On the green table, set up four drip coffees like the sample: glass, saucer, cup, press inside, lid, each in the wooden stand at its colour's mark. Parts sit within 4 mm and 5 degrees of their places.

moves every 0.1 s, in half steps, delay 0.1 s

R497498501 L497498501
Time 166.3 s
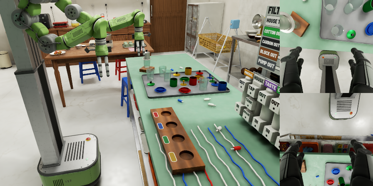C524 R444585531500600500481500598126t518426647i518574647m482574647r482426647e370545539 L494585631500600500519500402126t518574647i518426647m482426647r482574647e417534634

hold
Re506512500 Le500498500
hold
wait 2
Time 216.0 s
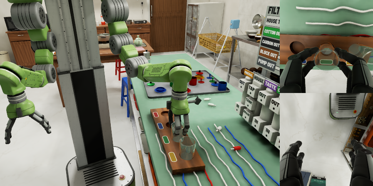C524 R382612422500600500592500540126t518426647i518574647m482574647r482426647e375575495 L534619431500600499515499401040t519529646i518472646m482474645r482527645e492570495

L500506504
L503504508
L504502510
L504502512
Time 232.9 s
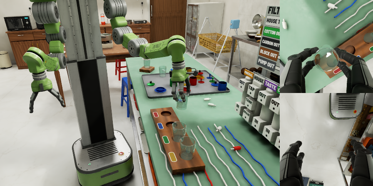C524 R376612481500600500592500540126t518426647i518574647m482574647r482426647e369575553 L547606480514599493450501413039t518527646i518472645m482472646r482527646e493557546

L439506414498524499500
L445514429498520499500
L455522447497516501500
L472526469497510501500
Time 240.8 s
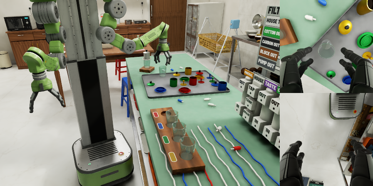C524 R376612481500600500592500540126t518426647i518574647m482574647r482426647e369575553 L538608637500600500576500435076t519546647i518454646m482454646r482546646e473566601

L498528499t500489500i500512500m500512500r500488500
L496546498t500488500i500512500m500512500r500488500
L498556499t500488500i500512500m500512500r500488500
L498550499t500499500i500502500m500502500r500498500
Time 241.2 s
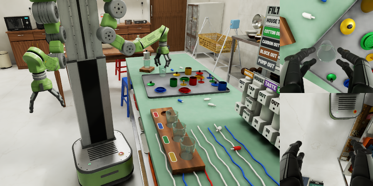C524 R376612481500600500592500540126t518426647i518574647m482574647r482426647e369575553 L537615637500600500576500435054t519535647i518465646m482465646r482536646e472569600

L498538499t500495499i500508499m500508499r500492499
L500518500t500490498i500515497m500515497r500485497
L498506499t500484496i500522494m500522494r500478494
L498500499i500519495m500517495r500482495
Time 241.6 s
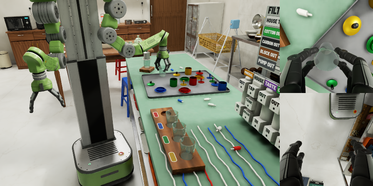C524 R376612481500600500592500540126t518426647i518574647m482574647r482426647e369575553 L538621637500600500576500435041t519529646i518471646m482473646r482528646e472573600

hold
hold
L498486499
L499470497
L504450491500504500500
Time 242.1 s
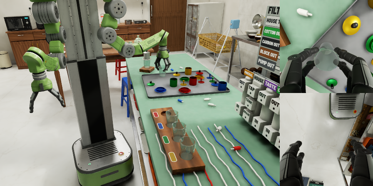C524 R376612481500600500592500540126t518426647i518574647m482574647r482426647e369575553 L537621636500600500576500435040t519528646i518472646m482474646r482528646e471573600

L507438477500508500500
L514442452500518500500
L523452425500526500500
L526464407500532500500
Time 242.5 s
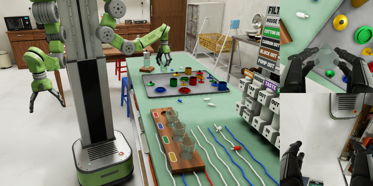C524 R376612481500600500592500540126t518426647i518574647m482574647r482426647e369575553 L540609629500600500569500428040t519528646i518472646m482474646r482528646e472568599

Re500502500 L527468399497534501500e502472484
L524472395497534501500
L522474396498536499500
L518482395498536499500
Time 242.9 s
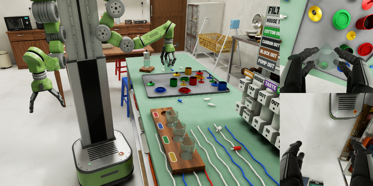C524 R376612481500600500592500540126t518426647i518574647m482574647r482426647e369575553 L545603608500600500550500414040t519528646i518472646m482474646r482528646e473562596

L515488391498536499500
L511492390498536499500
L509496389498536499500
L505500389497534501500
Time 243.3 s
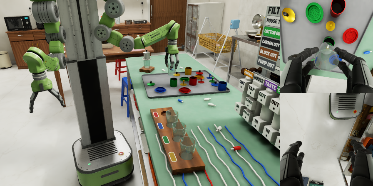C524 R376612481500600500592500540126t518426647i518574647m482574647r482426647e369575553 L548601588500600501529501404040t519528646i518472646m482474646r482528646e475561592

L502502390497534501500
L498502391498534499500
L496504390498532499500
L492506390498532499500
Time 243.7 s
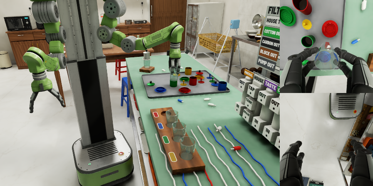C524 R376612481500600500592500540126t518426647i518574647m482574647r482426647e369575553 L549601562499600501501501400040t519528646i518472646m482474646r482528646e479560587

L490506390498532499500
L485506392498530499500
L482506393496528498500
L478506391496528498500
